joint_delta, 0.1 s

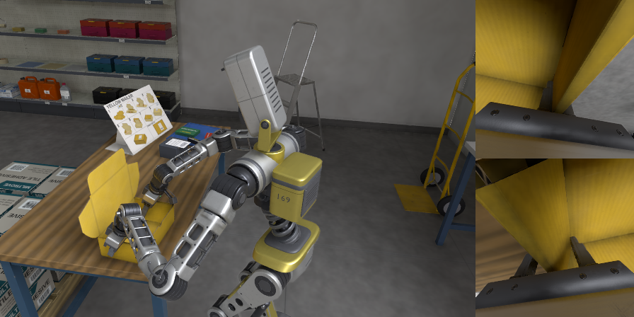R joints 79 -9 -100 65 60 -66 66, 504 142 833, 40 14 -90, -31 95 1, 59. L joints 4 54 -8 116 38 -84 43, 431 380 831, 41 13 -90, -32 95 0, 9. Torso joints 388. Base. Camera -433 944 1723, 47 -74 -48, -84 -54 3

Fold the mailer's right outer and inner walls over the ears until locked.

R501500496497500490493477 L485503507496502515495499 B500500500
